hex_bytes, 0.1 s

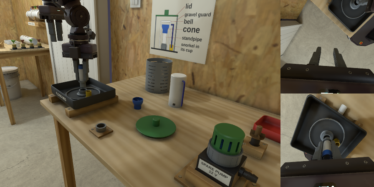R -210 201 646, 0 100 -1, 98 0 -18, 20. L -347 79 788, 0 100 0, -18 0 -98, 34. Camera 301, 1 37 93, 100 -3 0

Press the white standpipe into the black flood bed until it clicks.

800800800800800800FFF800800800800800800B1D
